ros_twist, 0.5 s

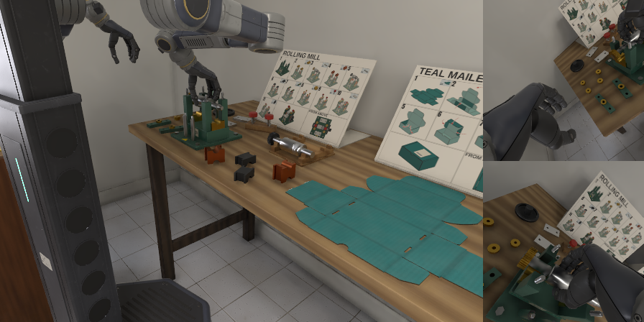R 427 53 130, 0 -1 -100, 97 -25 0, 34, tips 15 23 124, 22 71 125, 4 72 126, -13 72 122, -27 68 109. L 373 376 243, 0 0 -100, -94 34 0, 44, tips 15 -17 124, 21 -76 126, 4 -77 126, -13 -77 122, -28 -79 109. Base. Camera -405 -717 411, 74 54 -41, 59 -81 0

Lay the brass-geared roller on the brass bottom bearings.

right_twist: {linear: {x: -0.001, y: 0.001, z: -0.035}, angular: {x: 0.00, y: 0.00, z: 0.00}}
right_gripper: {position: 0.019}
right_thumb: {thumb_x: 0.000, thumb_y: 0.000, thumb_z: 0.000}
right_index: {index_x: 0.000, index_y: 0.000, index_z: 0.000}
right_middle: {middle_x: 0.000, middle_y: 0.000, middle_z: 0.000}
right_ring: {ring_x: 0.000, ring_y: 0.000, ring_z: 0.000}
right_little: {little_x: 0.000, little_y: 0.000, little_z: 0.000}
left_twist: {linear: {x: 0.000, y: 0.001, z: 0.000}, angular: {x: 0.00, y: 0.00, z: 0.00}}
left_gripper: {position: 0.045}
left_thumb: {thumb_x: 0.000, thumb_y: 0.000, thumb_z: 0.000}
left_index: {index_x: 0.000, index_y: 0.000, index_z: 0.000}
left_middle: {middle_x: 0.000, middle_y: 0.000, middle_z: 0.000}
left_ring: {ring_x: 0.000, ring_y: 0.000, ring_z: 0.000}
left_little: {little_x: 0.000, little_y: 0.000, little_z: 0.000}
cmd_vel: {linear: {x: 0.000, y: 0.000}, angular: {z: 0.000}}
